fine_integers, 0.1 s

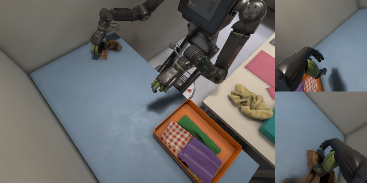R 564 -328 51, 1 0 -100, 97 22 1, 66, tips 15 6 124, 24 87 125, 7 88 125, -10 40 66, -22 39 59. L 531 159 181, 21 -2 -98, -97 9 -21, 30, tips 15 -24 125, 24 -69 125, 6 -70 125, -10 -40 66, -21 -39 60. Base. Camera 874 347 830, -34 -32 -88, -76 65 5
56381,-32808,5148,19512,24518,182,6618,1514,602,12428,2352,8680,12515,675,8760,12505,-974,4025,6609,-2151,3887,5943,53113,15882,18077,-20215,22097,-2334,3006,1504,-2439,12456,2375,-6931,12531,645,-6958,12550,-981,-4007,6566,-2144,-3895,5976,0,0,0

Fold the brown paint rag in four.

56483,-32911,4616,19674,24397,80,6620,1578,560,12430,2353,8741,12525,636,8790,12552,-975,4002,6602,-2118,3891,5918,53135,15874,18064,-20210,22091,-2347,3018,1480,-2405,12447,2376,-6964,12550,637,-6949,12504,-984,-3998,6564,-2124,-3915,5992,18,-2,0
